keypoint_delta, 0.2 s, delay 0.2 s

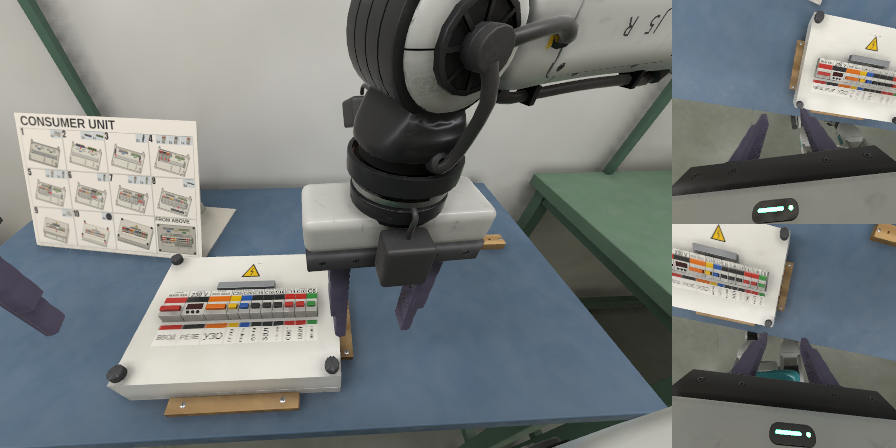R 40 275 153, -1 100 1, 99 1 11, 60. L -348 275 138, 0 100 0, 94 0 34, 60. Base. Camera 474, 0 66 75, 100 0 0

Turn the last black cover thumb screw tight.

R512476501501502500501500500 L488477500500500499500499499 B500500500
